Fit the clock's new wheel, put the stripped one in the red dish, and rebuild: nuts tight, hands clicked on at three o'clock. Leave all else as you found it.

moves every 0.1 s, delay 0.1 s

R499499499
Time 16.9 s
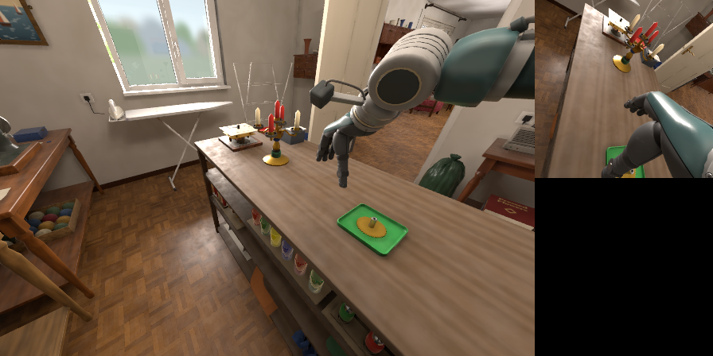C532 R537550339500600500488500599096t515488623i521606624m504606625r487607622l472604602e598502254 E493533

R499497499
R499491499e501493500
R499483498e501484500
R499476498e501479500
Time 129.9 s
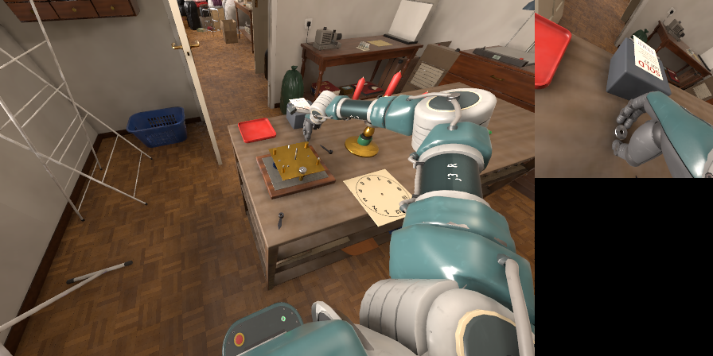C550 R545621412500600500509500600034t515522623i524571625m506571625r490543558l477541552e580545317 E480550

Ri499505501r500498506
Rt500501500i500501500r500499506l501499505
Rt500507500i500497500m500497500r500500503l501500502
Rt500512498i500494499m499494499r500501498l501501498
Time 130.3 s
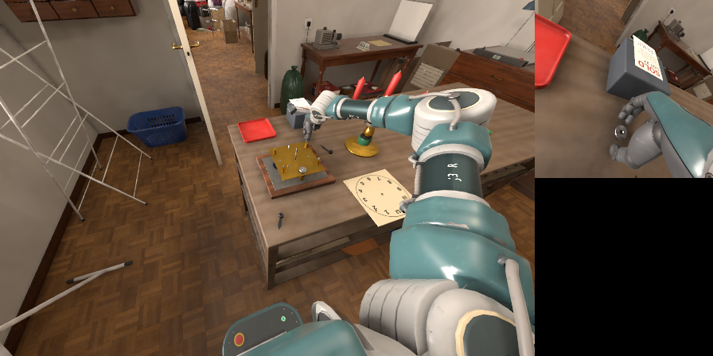C550 R545621412500600500509500600042t515519624i523577625m507576625r490540564l478539558e580545317 E480550

Rt501514498i500494499r500500497l501500497
R500499498500501500500t500507499i500497500m500498500r500500497l501500497
R499486493500503500500t500506499i500496500m500497500r500500497l500500498e506498496
R497470487500505500500m500497500l500500498e512493491
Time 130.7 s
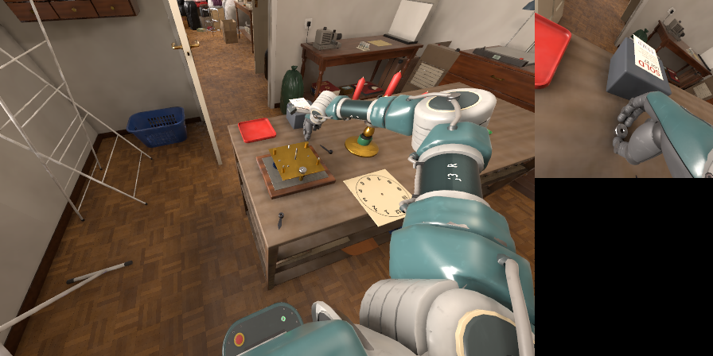C550 R545621412500600500509500600025t516531623i523571624m506571624r490540562l479539556e580545317 E480550

R494458478500509500500t500491502i500500501m500500501r500500502l500500502e514488489
R492457470500513500500e513483488
R491459465500515500500e511483489
R491462462500516499500r500500502l500500502
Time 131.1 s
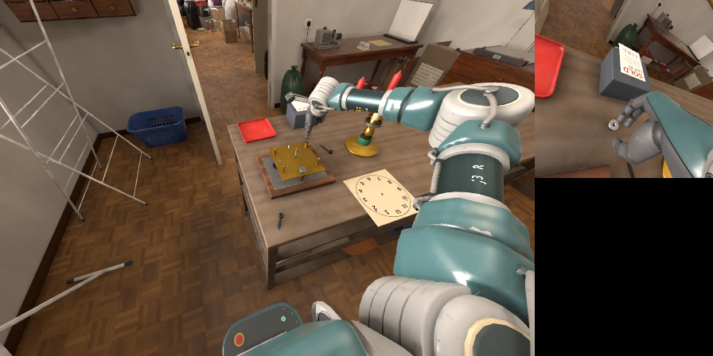C550 R543606403500600501522500598029t515526624i523570625m506570625r490540563l479540557e586540312 E480550

R490470458499516499500r500500502
R488478453499516500500r500500502
R488484449499516500500l500500501
R488488447499516500500
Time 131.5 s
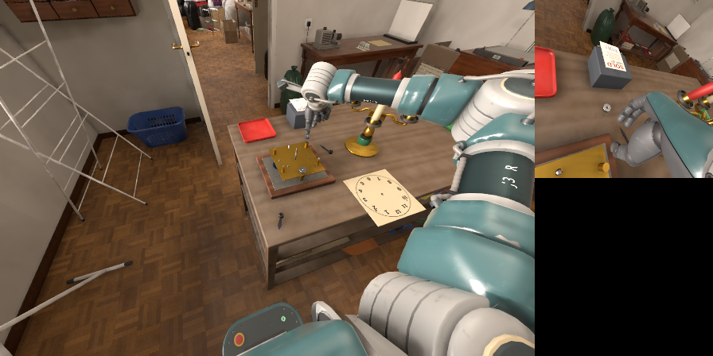C550 R538592384500600501546499589032t515523625i523570626m506570625r490540565l479539559e591534307 E480550

R487492447499515500500
R487494447499515500500
R487499448499516500500e495490501
R488503451499515499500e491487503
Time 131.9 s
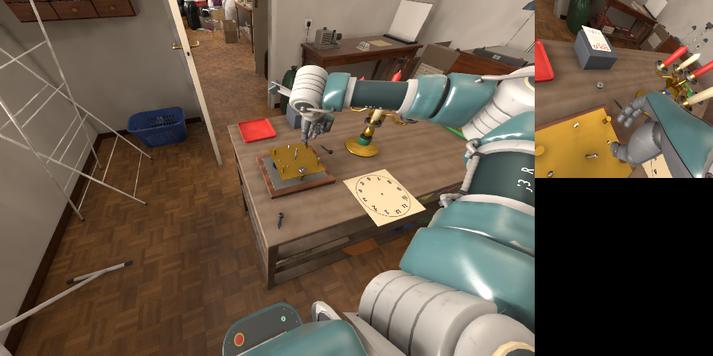C550 R533589363500600502565499576032t515523625i523570626m506570625r490540566l478539559e591531306 E480550

R490508459498512499500e491492505
R493511470498509500500
R496508484499505500500
R498503494
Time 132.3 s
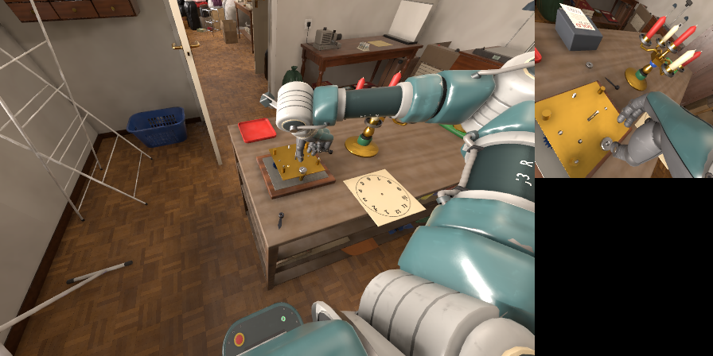C550 R530593348500600501576499565032t515523625i523570626m506570625r490540566l478539559e588529308 E480550

hold
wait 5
R499500499
hold
R499499499
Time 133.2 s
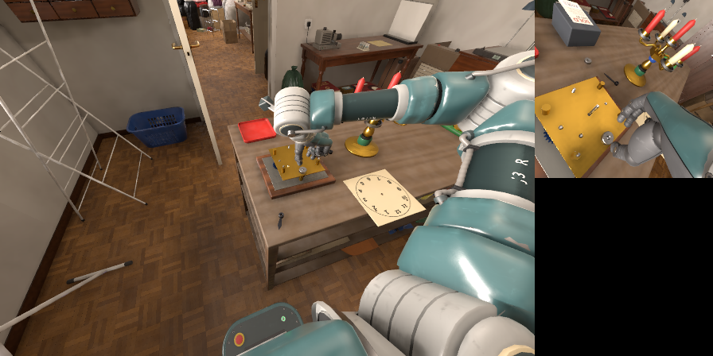C550 R529593348500600500577499564032t515523625i523570626m506570625r490540566l478539559e588529309 E480550

R499499499
R499505499
R499516499
R499518499500512500500
R499510499500532500500
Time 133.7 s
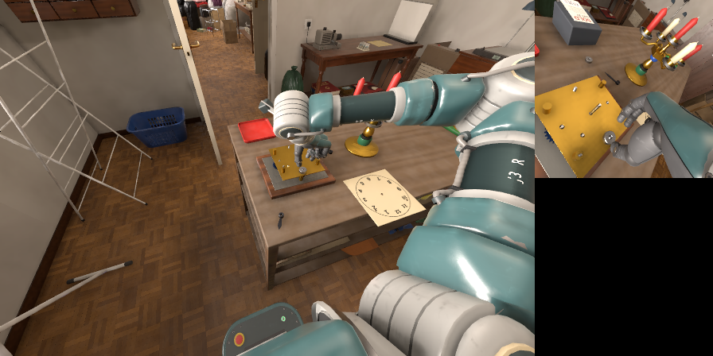C550 R529597348500600500578500563032t515523625i523570626m506570625r490540566l478539559e586531311 E480550

R499502500500547500500e472498518
R499499499500551500500e471491514
R500499499500552500500e476491510
R500498498500552500500
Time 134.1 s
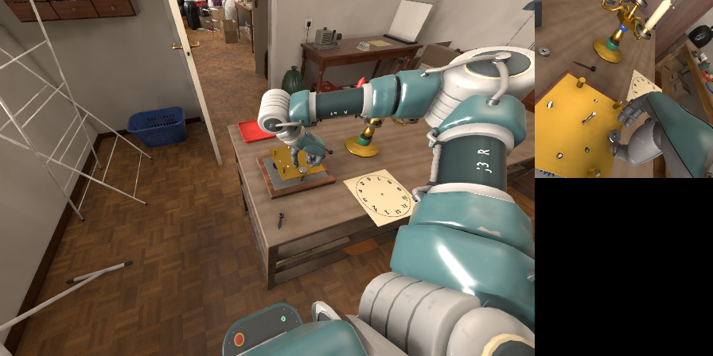C550 R529599348500600500599500511032t515523625i523570626m506570625r490540566l478539559e577529316 E480550

R500499498500552500500
R499500499500552500500
R500499499500552500500e500506502
R500499499500551500500
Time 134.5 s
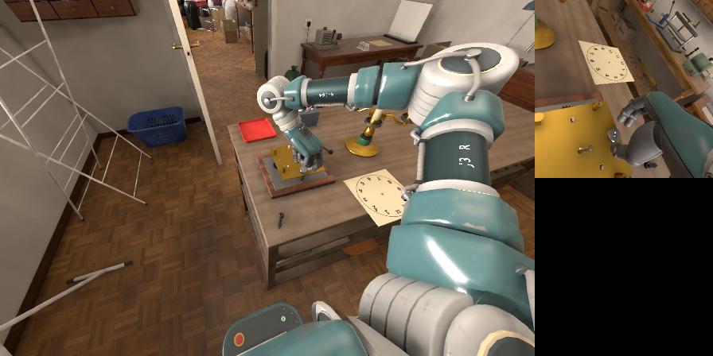C550 R529598348500600500573500432032t515523625i523570626m506570625r490540566l478539559e572531319 E480550

R500499498500551500500
R499500498500552500500
R500499499501552500500
R500499499501552500500
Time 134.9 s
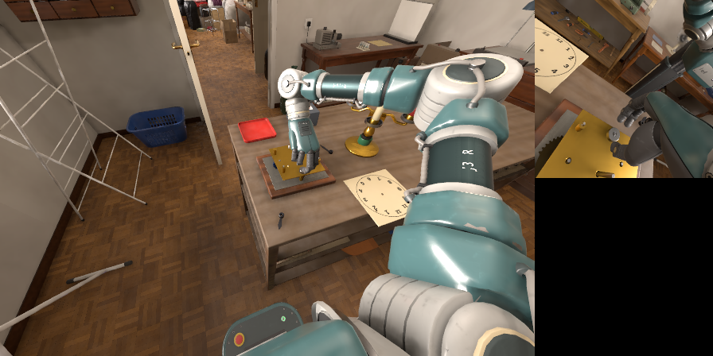C550 R529598348500600500516500401032t515523625i523570626m506570625r490540566l478539559e577533317 E480550

R499499498500552500500
R499499498500552501500
R500499498501551500500
R500500498501551500500
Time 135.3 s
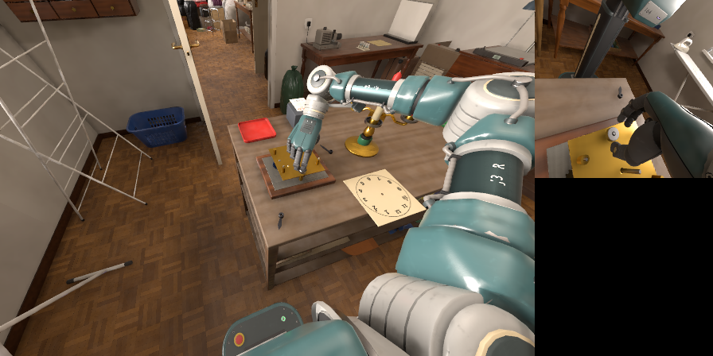C550 R529598348500600500435500424032t515523625i523570626m506570625r490540566l478539559e594538306 E480550

R499500498501552500500
R499499498500552500500
R499503498500540501500
R499510499501520501500
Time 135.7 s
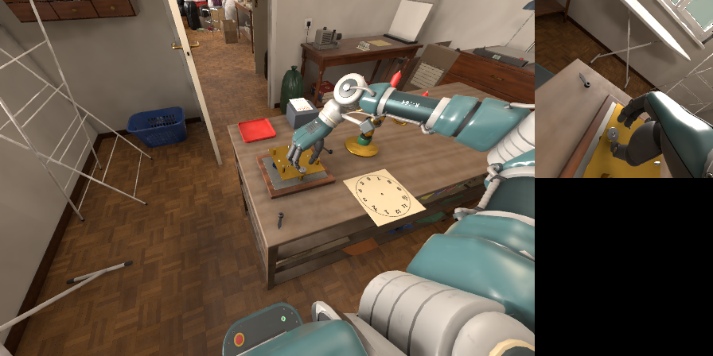C550 R529598348501600500401501487032t515523625i523570626m506570625r490540566l478539559e606543293 E480550

R499514499
R499512499
R499509499500500500500
R500507498
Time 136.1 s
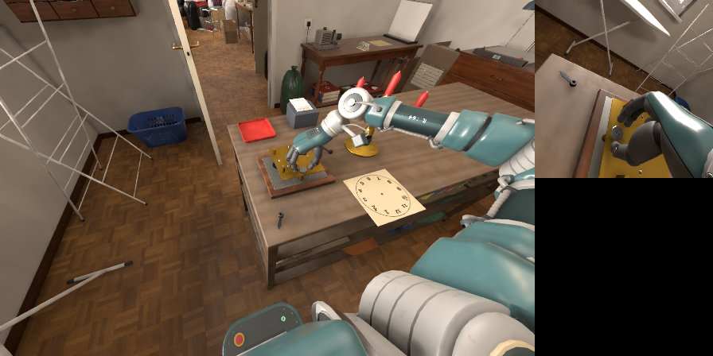C550 R529604348500600500400500497032t515523625i523570626m506570625r490540566l478539559e607545292 E480550

R500505498
hold
hold
R500501499
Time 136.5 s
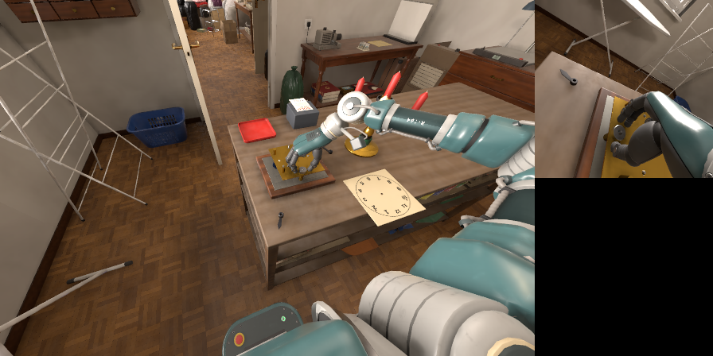C550 R529605348500600500400500498032t515523624i523570626m506570625r490540566l478539559e607545292 E480550

R500499499t500503500i501497500m500497500
R500498498t500505500i500494500m500495500
Rm500495500
Rt500505500i500494500m500495500
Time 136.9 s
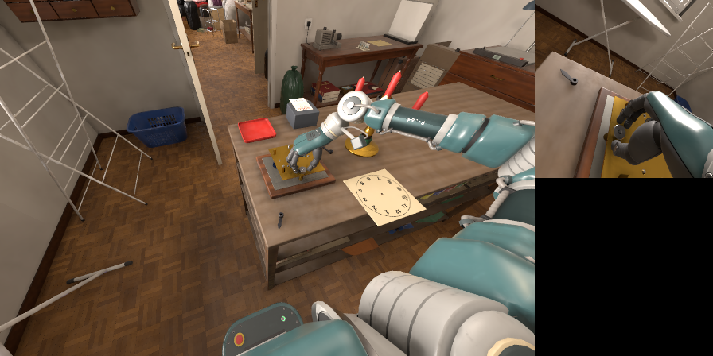C550 R529604348500600500400500497025t515526624i524566626m506567625r490540566l478539559e607545292 E480550

R499499499t500504500i500494500m500495500
Rt500502500i500494500m500495500
Rt500499500i500499499m500495500
Rt500502500i500498499m500499500
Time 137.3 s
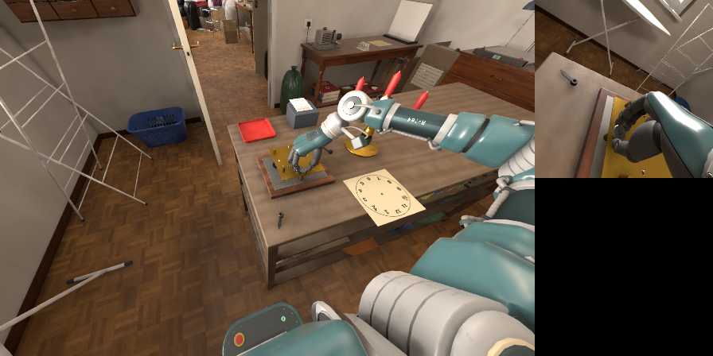C550 R529604348500600500400500497019t515528625i524562626m506561626r490540566l478539559e607545292 E480550

Rt500509498i499494498m500498498
Rt501515496i499491498m500496497r500500497l501500497
Ri498491498m500495498
Rm500495498r500500497
Ri498491497r500500497l501500498
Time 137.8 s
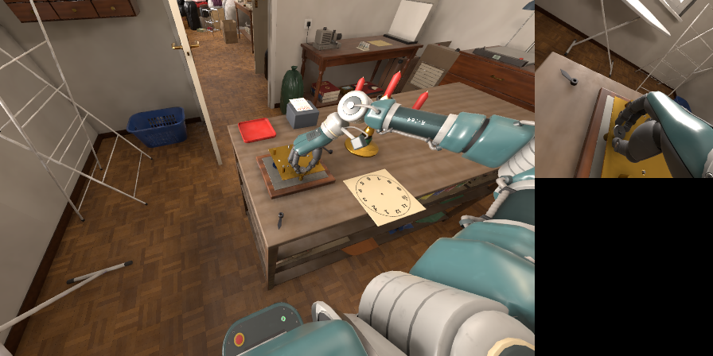C550 R529604348500600500400500497017t516530624i525562626m506561625r490540563l479539557e607545292 E480550

Rl500500498
Rr500500497l500500498
Rr500500497l500500498
R499499498
R499499498500498500500r500501498l500501498
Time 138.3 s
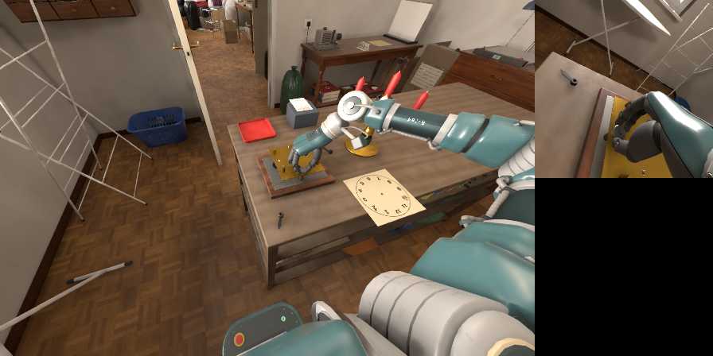C550 R529604348500600500400500497017t515529625i524562626m506560625r491540559l479540554e607545292 E480550

R500499498500490500500
R500499498500482500500
R499499498500477500500r499501499l500501499
R499499498500476500500
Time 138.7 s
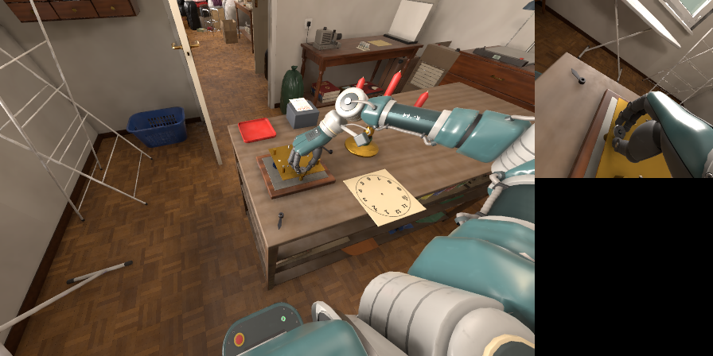C550 R529604348500600500402500480017t515530624i524562626m506561625r491541558l479541552e605544294 E480550

R500499498500476499500
R500499498500476499500r500501499l500501499
R500499499500476500500
R500499499500478500500
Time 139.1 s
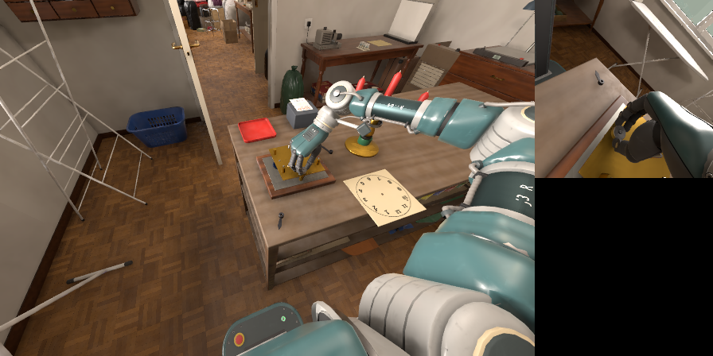C550 R529604347500600500415500447017t515530624i524562626m506561625r490542556l478542551e599542301 E480550

R500499499500486500500
Rr500501500
hold
Rt501513496i498490497m500494498
